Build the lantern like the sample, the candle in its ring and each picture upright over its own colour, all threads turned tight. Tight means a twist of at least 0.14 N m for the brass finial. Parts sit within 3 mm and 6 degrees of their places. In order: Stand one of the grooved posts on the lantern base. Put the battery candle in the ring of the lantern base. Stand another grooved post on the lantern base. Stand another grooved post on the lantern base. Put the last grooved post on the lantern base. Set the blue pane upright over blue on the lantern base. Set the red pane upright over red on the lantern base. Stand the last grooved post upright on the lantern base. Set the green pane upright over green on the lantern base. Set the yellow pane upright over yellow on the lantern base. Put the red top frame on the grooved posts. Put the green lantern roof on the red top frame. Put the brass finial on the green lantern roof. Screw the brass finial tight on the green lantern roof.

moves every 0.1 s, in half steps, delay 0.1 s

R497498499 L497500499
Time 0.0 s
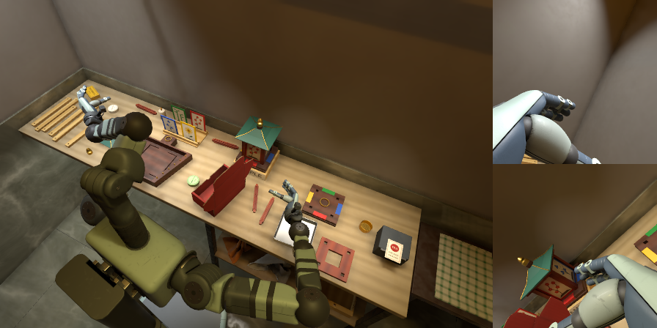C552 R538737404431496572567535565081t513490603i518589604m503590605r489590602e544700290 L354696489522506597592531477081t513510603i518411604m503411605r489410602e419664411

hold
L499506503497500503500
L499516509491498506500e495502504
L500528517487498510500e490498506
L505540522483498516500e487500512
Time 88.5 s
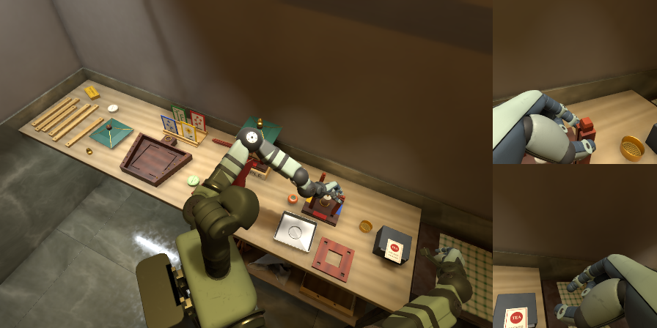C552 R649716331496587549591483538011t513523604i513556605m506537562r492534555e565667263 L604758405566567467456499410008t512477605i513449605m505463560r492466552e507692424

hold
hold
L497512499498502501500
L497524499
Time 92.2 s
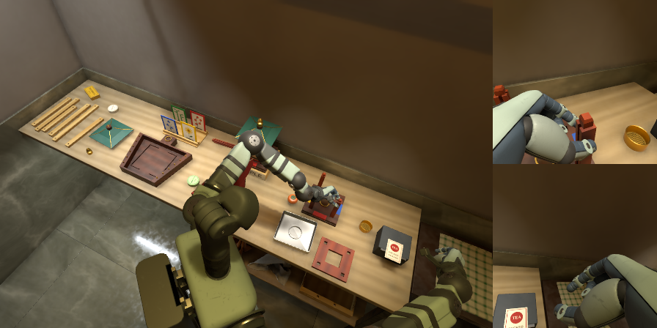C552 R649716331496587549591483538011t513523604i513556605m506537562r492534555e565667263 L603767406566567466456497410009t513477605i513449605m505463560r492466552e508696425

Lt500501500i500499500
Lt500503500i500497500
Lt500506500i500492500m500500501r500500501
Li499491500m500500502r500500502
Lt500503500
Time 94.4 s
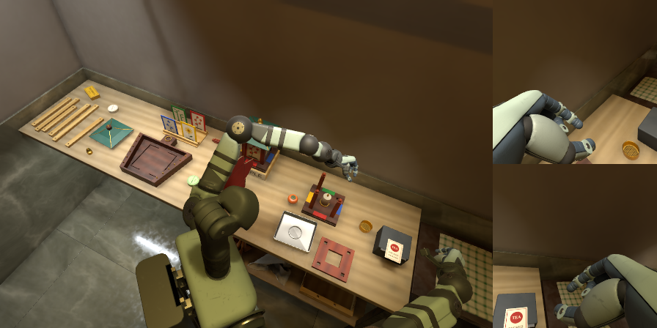C552 R649716331496587549591483538011t513523604i513556605m506537562r492534555e565667263 L603719405539585464428504430009t513476604i513445605m505463562r492466555e498671417

Lm500500501r500500501
hold
hold
hold
hold
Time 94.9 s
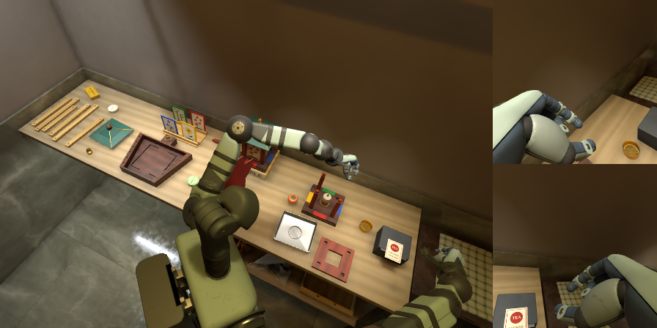C552 R649716331496587549591483538011t513523604i513556605m506537562r492534555e565667263 L603718406539585464428504431010t513477604i513444605m505464563r492466556e498671417

hold
L497500499
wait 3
B499502503
B496508513
B491518528
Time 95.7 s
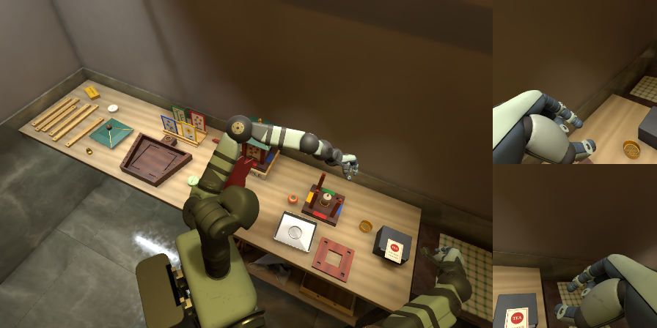C552 R649716332495587549591483539011t513523604i513556605m506537562r492534555e565667264 L603718406539585465428504430010t513477604i513444605m505464563r491466556e497671417

L490498508 B487527542
B483533553
B480538561
B477542567
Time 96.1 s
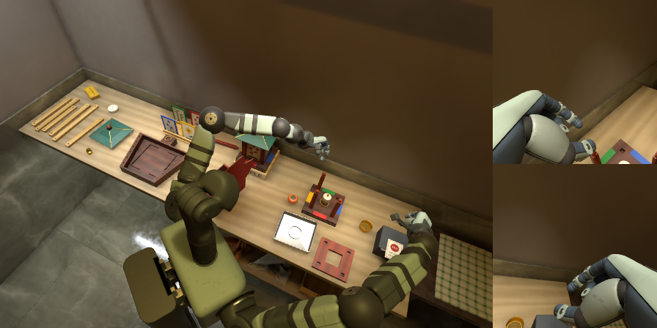C552 R632716366489587548584483551011t513523604i513556605m506537562r492534555e560667283 L576719433544585470439504421010t513477604i513444605m505464563r492466556e475671427

B476544571
B477544571
B478541567
B480537560
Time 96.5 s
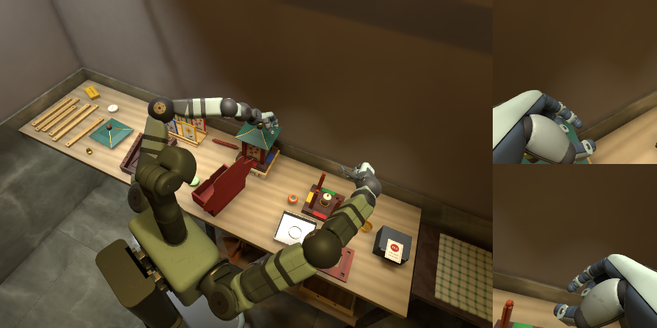C552 R599716412479587544571483568011t513523604i513556605m506537562r492534555e547667315 L529718466549585481457504410010t513477604i513444605m505464563r491466556e432671437

B483532552
B487526541
B491517527
B496508513
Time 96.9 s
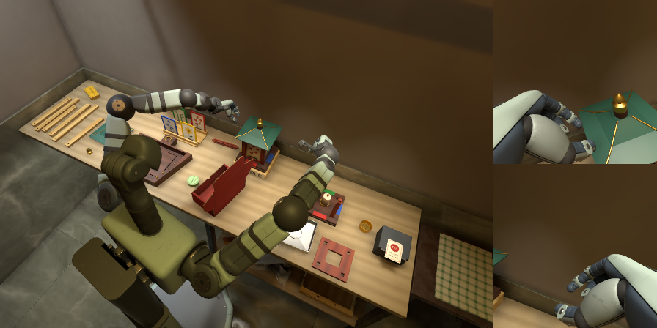C552 R569716439473587540560483578011t513523604i513556605m506537562r492534555e532667337 L493718482552585488471504404010t513477604i513444605m505464563r492466556e399671439

B500505508
B502510515
B502521530
B501531544
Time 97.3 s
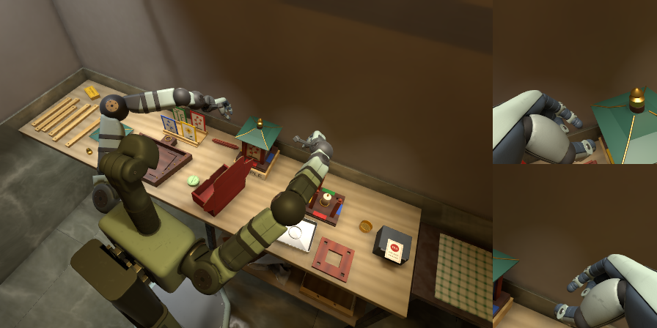C552 R565717446470587540557483580011t512523604i513556605m506537562r492534555e528668344 L487718485551585491475504403010t513477604i513444605m505464563r492466556e391671440

B501539555
B501545564
B502549569
B501550571
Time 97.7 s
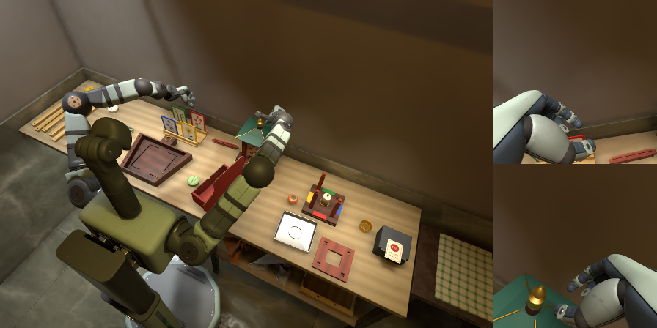C552 R518716486463587532539483591011t513523604i513556605m506537562r492534555e506667378 L434719508553585501496504400010t513477604i513444605m505464563r492466556e351671442

B501548569
B501545565
B501541559
B501535550
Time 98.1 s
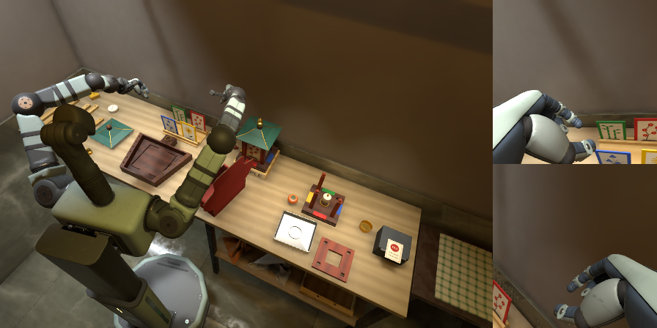C552 R475716511458587525522483596011t513523604i513556605m506537562r492534555e485667400 L388718517552585511514504401010t513477604i513444605m505464563r492466556e322671439

B501526537
B501516523
B501506509
hold
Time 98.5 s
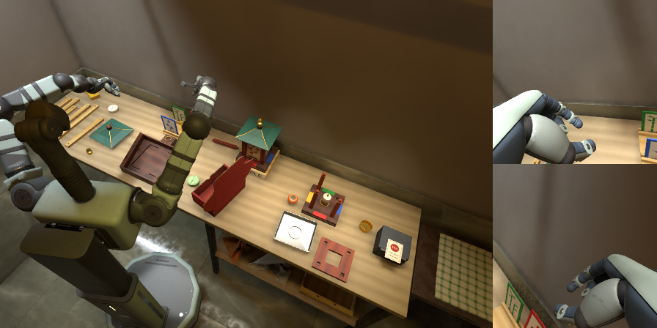C552 R448716521456587521512483598011t513523604i513556605m506537562r492534555e467667414 L361718519551585516524504403010t513477604i513444605m505464563r492466556e301671433

hold
hold
hold
hold
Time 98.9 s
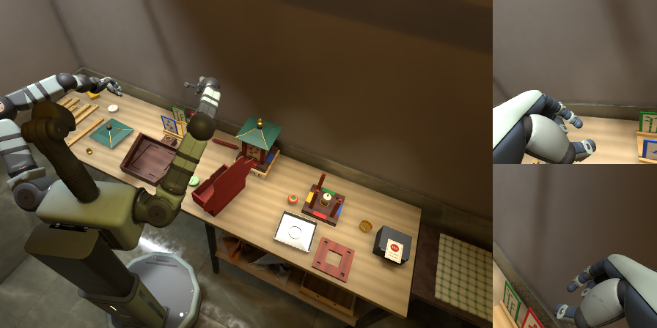C552 R451716521455587521513483598011t513523604i513556605m506537562r492534555e467667414 L364718519550585516524504403010t513477604i513444605m505464563r491466556e301671433

hold
hold
hold
hold
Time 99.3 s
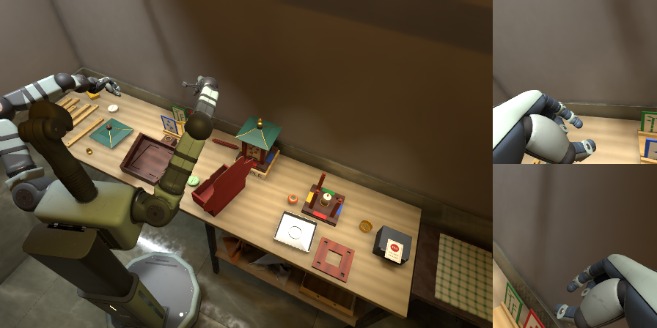C552 R450716521456587521512483598011t513523604i513556605m506537562r492534555e467667414 L363718519550585516524504403010t513477604i513444605m505464563r491466556e300671433

R504510494498502494500t500497500i499503500
R512526493496504489500t500494500i499506500
R522546489493506481500
R532566487490508474500i500504500
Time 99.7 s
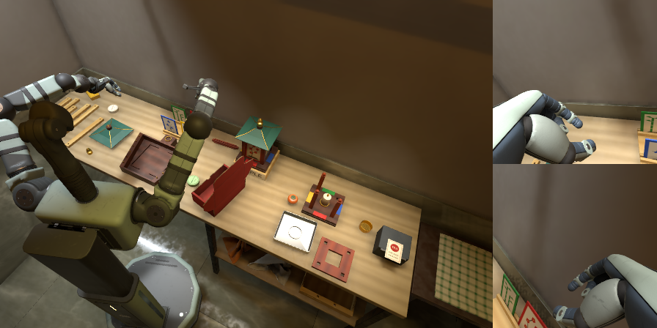C552 R453722519463591519514485598018t512518604i512560605m506537562r492534555e465667415 L363718519550585516524504403010t513477604i513444605m505464563r492466556e300671433

R539576484487510468500
R541580484485512467500
R541580484485512469500
R539582484487512468500
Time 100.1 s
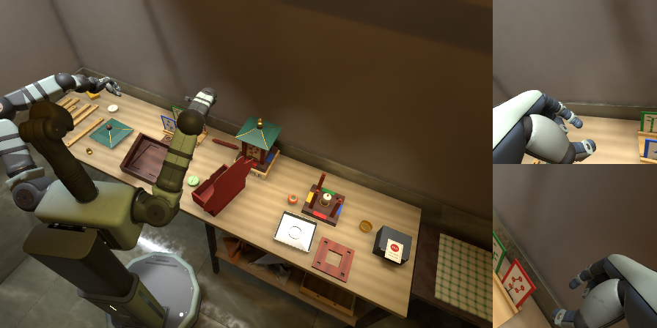C552 R463740516487599510519492598020t512517604i513562605m506537562r492534555e458668420 L363718519550585516524504403010t513477604i513444605m505464563r492466556e301671433

R541582484487512467500
R541584484487512467500
R539584484487510467500
R539584484485510467500
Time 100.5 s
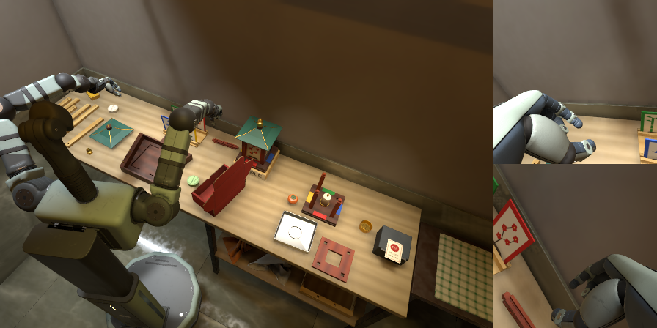C552 R472757513510599502526496597020t512517604i513562605m506537562r492534555e452672426 L363718519550585516524504403010t513477604i513444605m505464563r492466556e300671433

R542582485487512467500
R542582485487512468500
R539580484487512468500
R537576485488510470500
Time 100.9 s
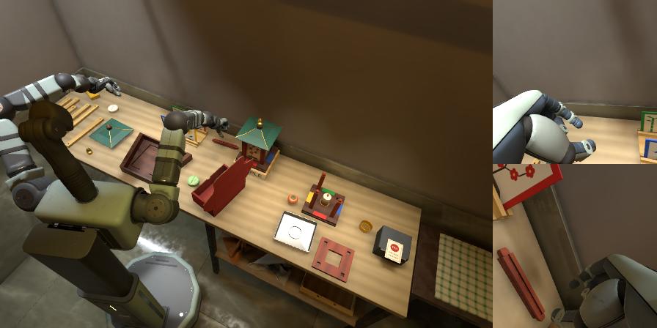C552 R482775510534593489533499594020t512517604i513562605m506537562r492534555e444684435 L363718519550585516524504403010t513477604i513444605m505464563r492466556e300671433

R528556489491506478500
R518534491495504487500
R509514494
R503502497499502498500
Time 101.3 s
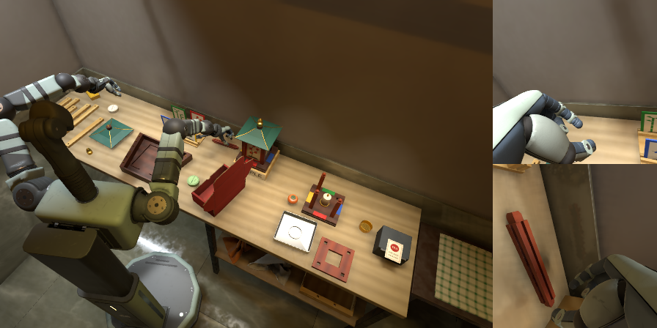C552 R487786508546587481537500593020t512517604i513562605m506537562r492534555e440698440 L363718519550585516524504403010t513477604i513444605m505464563r492466556e300671433

hold
hold
hold
hold
hold
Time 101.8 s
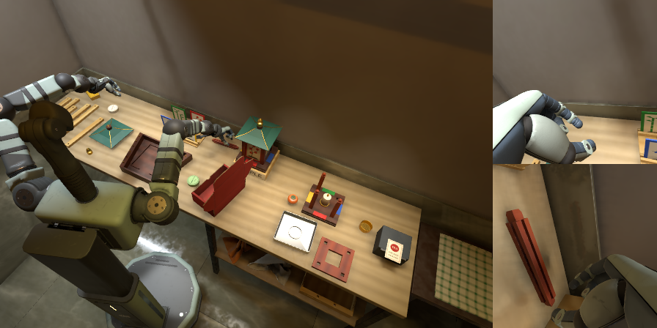C552 R488786508546587481538500593020t512517604i513562605m506537562r492534555e440699441 L363718519550585516524504403010t513477604i513444605m505464563r491466556e300671433

R501500497
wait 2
R501498497
hold
R503500497
R506506500
R513514501
R523524504
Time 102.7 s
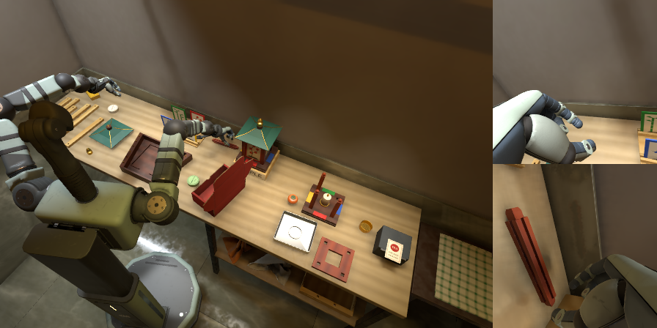C552 R488787508546587481538500593020t512517604i513562605m506537562r492534555e440700441 L363718519550585516524504403010t513477604i513444605m505464563r492466556e300671433

R523530504
R518532501
R511530500
R504528499
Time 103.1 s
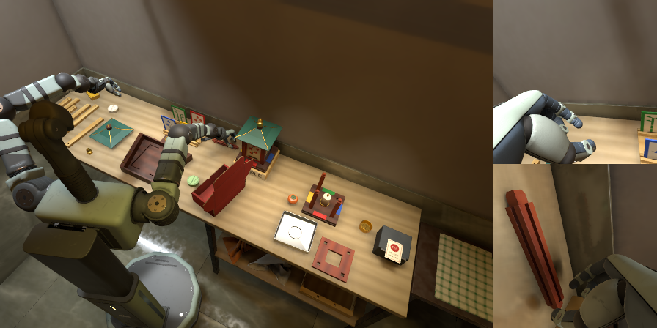C552 R493793510546587481538500593020t512517604i513562605m506537562r492534555e443707442 L363718519550585516524504403010t513477604i513444605m505464563r492466556e300671433

R499520498
R499508496
hold
hold
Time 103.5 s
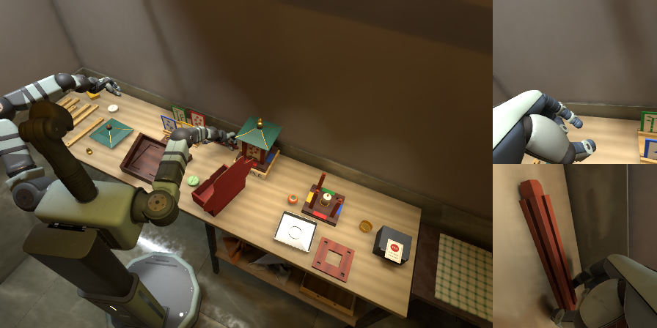C552 R493798510546587481538500593020t512517604i513562605m506537562r492534555e444712442 L363718519550585516524504403010t513477604i513444605m505464563r492466556e300671433

Rt500503500i500497500
Rt500505500i500496500
Ri500496500
Rt500504500i500496500
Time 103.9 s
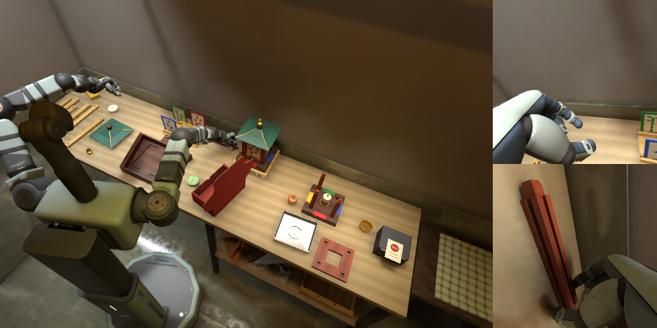C552 R493798510546587481538500593016t512520604i513559605m506537562r492534555e444712442 L363718519550585516524504403010t513477604i513444605m505464563r492466556e300671433

Rt500503500i500496500
Rt500503500i500496500
Rt500503500i500496500
Rt500503500i500496500
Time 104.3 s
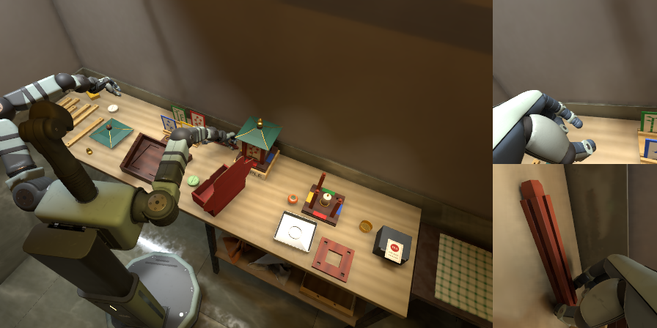C552 R493798510546587481538500593009t513524604i513554605m506537562r492534555e444712442 L363718519550585516524504403010t513477604i513444605m505464563r492466556e300671433

Rt500503500i500495500
Rt500501500i500497500
Rt500502499i500498499m500500499r500500499
Rm500500498r500500498
R501492497t500504499i500496499
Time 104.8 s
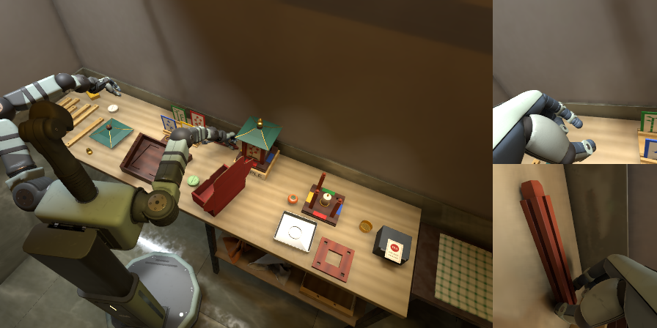C552 R493798510546587481538500593008t513525604i513553605m506537561r492534555e444712442 L363718519550585516524504403010t513477604i513444605m505464563r492466556e300671433

R501482497m500500498r500500498
R499466498
R499446496
R499432496
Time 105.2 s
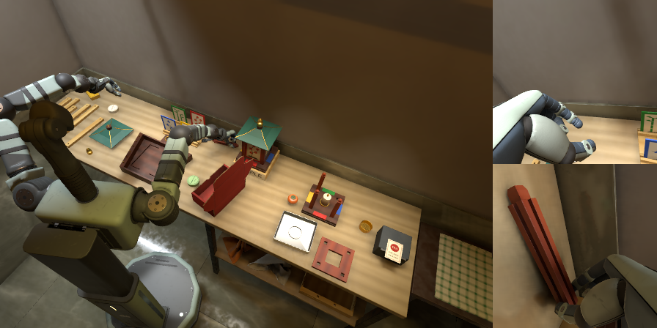C552 R493793510546587481538500593007t513525604i513552606m506537560r492534553e443708442 L363718519550585516524504403010t513477604i513444605m505464563r492466556e300671433

R499426498
R501424497
R501422497
R500424496
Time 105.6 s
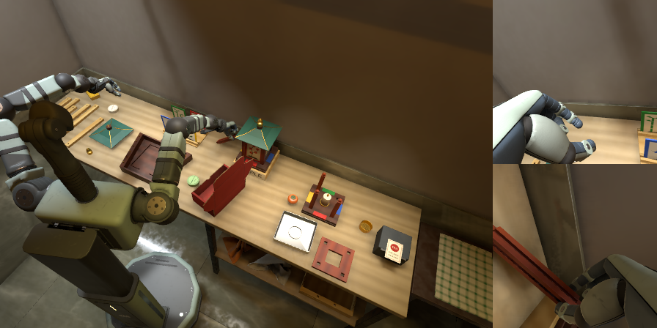C552 R493777510546587481538500593007t513525604i513552606m506537560r492534553e443696439 L363718519550585516524504403010t513477604i513444605m505464563r492466556e300671433

R500424496
R499420492
R496412484
R494404479
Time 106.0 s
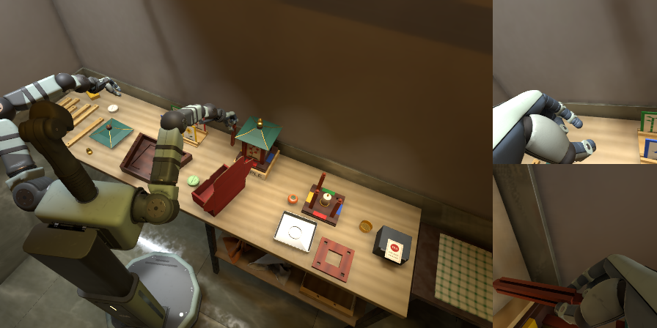C552 R493757508546587481538500593007t513525604i513552606m506537560r492534553e441681433 L363718519550585516524504403010t513477604i513444605m505464563r492466556e300671433

R491398473
R492398469
R492398469
R493398471
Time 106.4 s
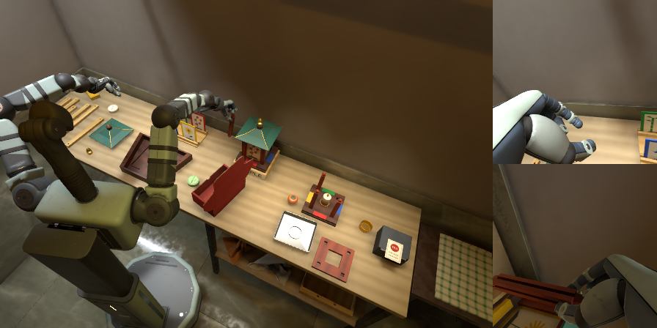C552 R491737503546587481538500593007t513525604i513552606m506537560r492534553e438670426 L363718519550585516524504403010t513477604i513444605m505464563r492466556e300671433

R493398473
R493398471
R491398471500498500500
R491400471
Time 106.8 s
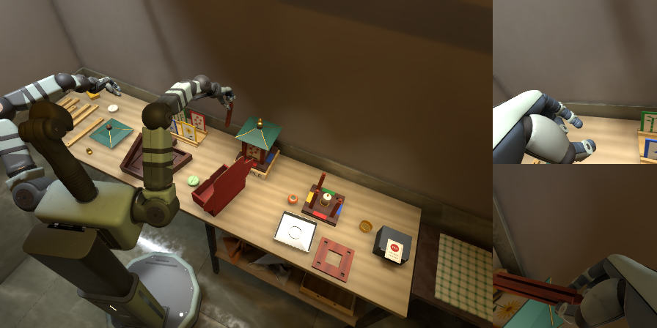C552 R489712497546587482537500593007t513525604i513552606m506537560r492534553e434657414 L363718519550585516524504403010t513477604i513444605m505464563r492466556e300671433

R493404471
R495420476
R496446484
R499470492
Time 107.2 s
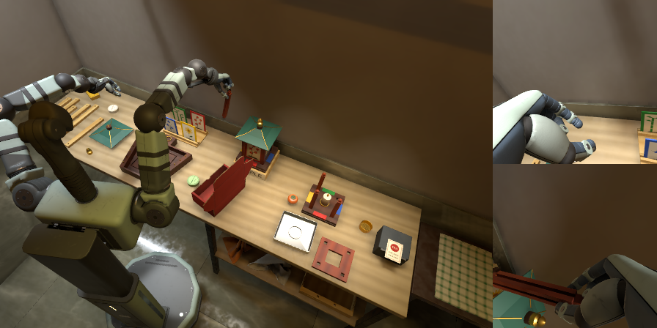C552 R488695492546587482537500593007t512525604i513552606m506537560r492534553e433654409 L363718518550585516524504403010t513477604i513444605m505464563r492466556e300671433

R500488496
hold
hold
hold
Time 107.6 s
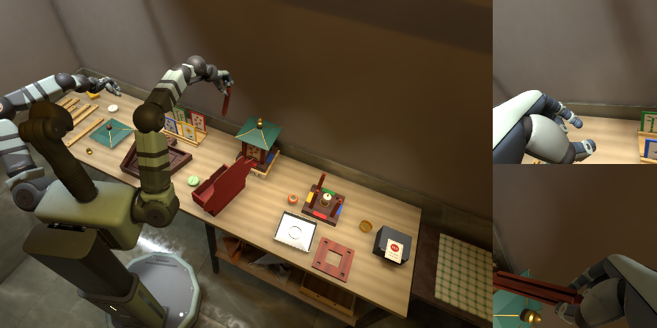C552 R487693492546587482537500593007t512525604i513552606m506537560r492534553e432653408 L363718519550585516524504403010t513477604i513444605m505464563r491466556e301671433

B499497496
B497487486
B494473471
B491460457
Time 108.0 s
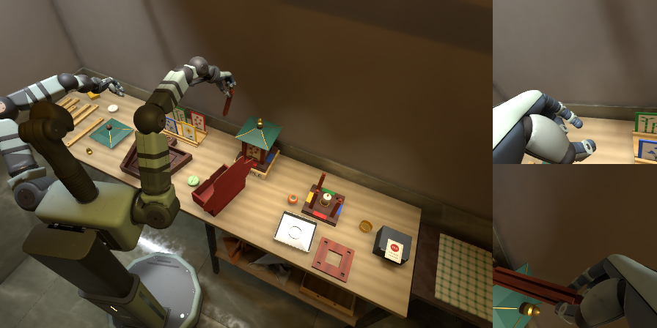C552 R492692488547586480540500592007t513525604i513552606m506537560r492534553e435653406 L369719518551585514521504402010t513477604i513444605m505464563r492466556e304671433

B489451446
B487446440
B487445439
B487448443
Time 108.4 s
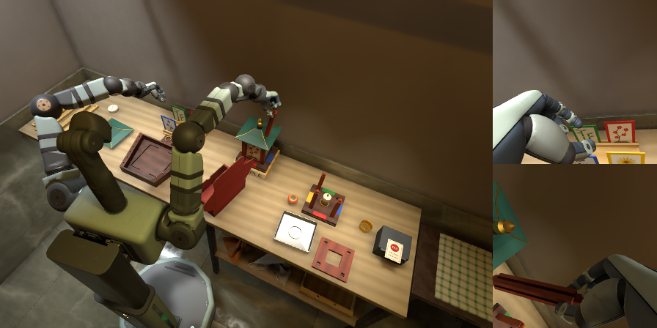C552 R538694457541587473555500583007t512525604i513552606m506537560r492534553e462653389 L421718508552585506504504400010t513477604i513444605m505464563r492466556e337671437

Rt501503500 B489455451
B492466461
B495478475
B498491490
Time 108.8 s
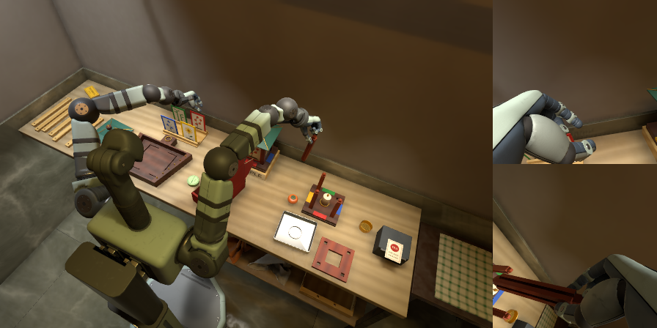C552 R569693425537587467567500575007t513525605i513552606m506537560r492534553e487653366 L461718493552585498489504401010t513477604i513444605m505464563r492466556e371671434

hold
hold
hold
hold
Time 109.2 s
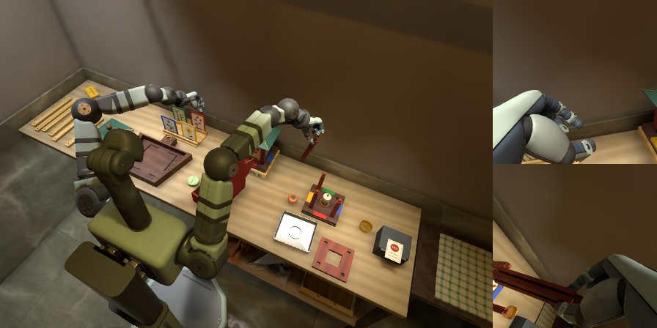C552 R566693427538586467567500575007t513525605i513552606m506537560r492534553e487653366 L458719495553585498490504401010t513477604i513444605m505464563r492466556e372671434

hold
hold
hold
hold
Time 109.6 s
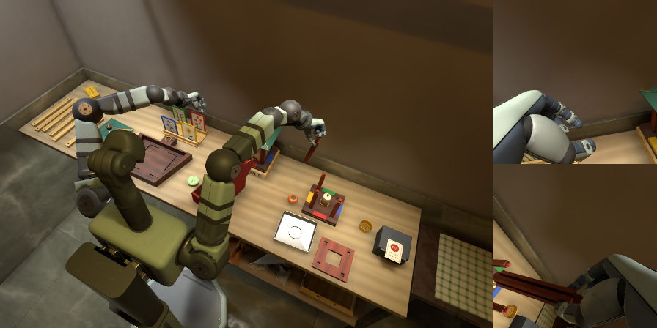C552 R568693425537587467567500574007t513525605i513552606m506537560r492534553e487653366 L460718493553585498489504401010t513477604i513444605m505464563r492466556e372671434

L485506506501502502500
L475516512501504504500
L457530526500508506500
L438542538502512510500
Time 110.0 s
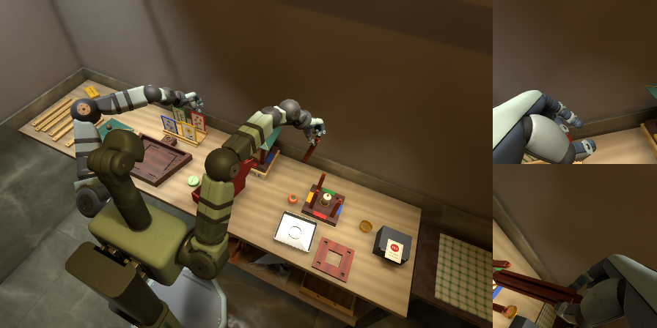C552 R568693426537587467567500575007t513525605i513552606m506537560r492534553e487653366 L456721496551586497487504401010t513477604i513444605m505464563r492466556e370672434

L425548545502512510500
L422550547502512510500
L422552547503514512500
L424552546503514512500
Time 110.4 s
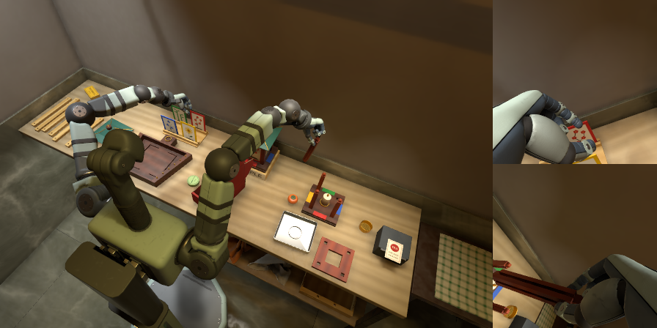C552 R568693426537587467567500575007t513525605i513552606m506537560r492534553e487653366 L439732506543590493477504403010t513477604i513444605m505464563r492466556e363678437

L425552545503514512500
L425550545503514512500
L424550546503514512500
L424552546503512512500
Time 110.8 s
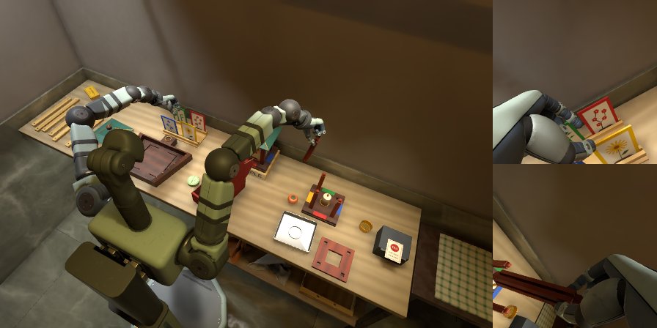C552 R568693426537587467567500575007t513525605i513552606m506537560r492534553e487653366 L420746518533594490464502407010t513477604i513444605m505464563r492466556e359686440

L427550544503512512500
L436544539502512510500
R502500495 L453532528501508508500
L470520516500504506500
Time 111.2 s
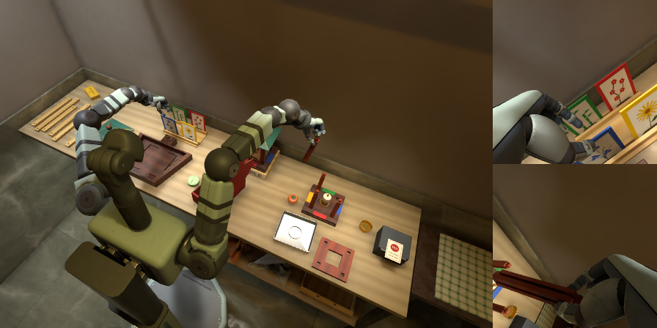C552 R567693426537587467567500575007t513525605i513552606m506537560r492534553e487653366 L406755527525596488457500410010t513477604i513444605m505464563r492466556e361692443

L487506505501502502500
L497500497
hold
hold
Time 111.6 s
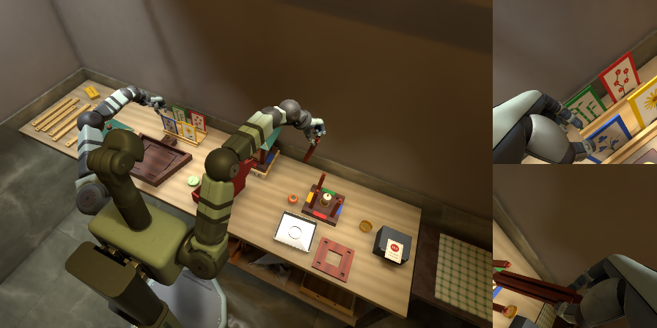C552 R568693426537587467567500575007t513525605i513552606m506537560r492534553e487653366 L403757529524596488456500410010t513477604i513444605m505464563r491466556e363695444

hold
hold
L505496496
hold
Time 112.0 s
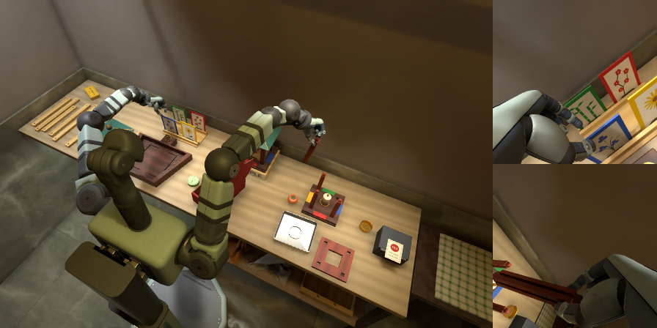C552 R568693426537587467567500575007t513525605i513552606m506537560r492534553e487653366 L404757529524596488456500410010t513477604i513444605m505464563r492466556e363695444

hold
hold
L504502499
Rt499504499 L506510500503502501500
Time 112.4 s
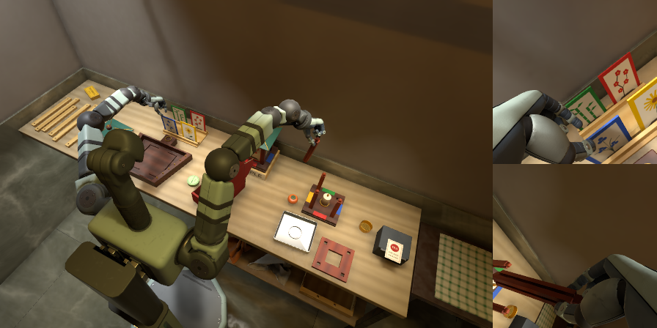C552 R568693426537587467567500575007t513525605i513552606m506537560r492534553e487653366 L404757529524596488456500410010t513477604i513444605m505464563r491466556e363695444

L512524502
L514534503
L512534504
L507532501503502501500
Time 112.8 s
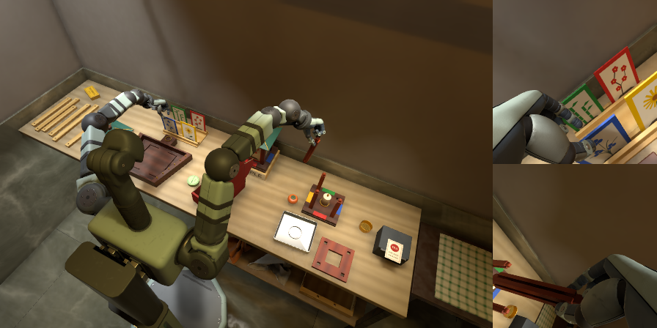C552 R568693426537587467567500575007t512525605i513552606m506537560r492534553e487653366 L406763530523597489455501411010t513477604i513444605m505464563r492466556e365698446

L504528499
L500524496
L500514496
hold
